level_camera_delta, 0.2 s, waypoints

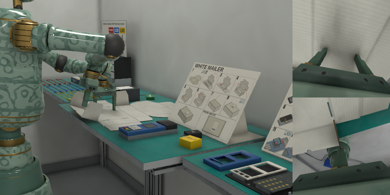R -277 359 1648, -25 96 -10, 40 0 -92, 0. L -212 435 1871, 0 100 1, -92 0 -40, 86. Base. Camera 450, 0 20 98, 100 0 0

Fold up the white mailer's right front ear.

R535488515500500499501 L499511500500501501501 B500500500
